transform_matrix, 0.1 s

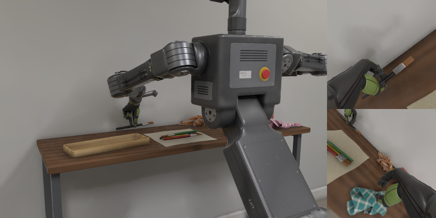R 386 -300 129, 0 0 -100, 99 17 0, 25, tips 15 27 124, 24 66 126, 7 67 125, -10 40 66, -21 39 60. L 662 137 41, 0 0 -100, -100 2 0, 8, tips 15 -35 124, 24 -59 125, 7 -58 125, -9 -41 58, -21 -40 53. Base. Camera -835 729 376, 88 -45 -16, -46 -89 0
right matrix: -0.171 0.985 -0.003 0.386 0.985 0.171 0.005 -0.300 0.005 -0.002 -1.000 0.129; gripper: 0.025; thumb: 0.015 0.027 0.124; index: 0.024 0.066 0.126; middle: 0.007 0.067 0.125; ring: -0.010 0.040 0.066; little: -0.021 0.039 0.060
left matrix: -0.023 -1.000 -0.002 0.662 -1.000 0.023 -0.002 0.137 0.002 0.002 -1.000 0.041; gripper: 0.008; thumb: 0.015 -0.035 0.124; index: 0.024 -0.059 0.125; middle: 0.007 -0.058 0.125; ring: -0.009 -0.041 0.058; little: -0.021 -0.040 0.053
base: 0.000 0.000 0.000

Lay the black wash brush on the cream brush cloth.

right matrix: -0.171 0.985 -0.003 0.386 0.985 0.171 0.005 -0.301 0.005 -0.002 -1.000 0.129; middle: 0.007 0.068 0.125; ring: -0.010 0.041 0.066
left matrix: -0.023 -1.000 0.000 0.642 -1.000 0.023 -0.004 0.127 0.004 0.000 -1.000 0.059; gripper: 0.000; thumb: 0.017 -0.047 0.120; index: 0.023 -0.053 0.123; middle: 0.006 -0.051 0.122; ring: -0.010 -0.041 0.057; little: -0.021 -0.041 0.051
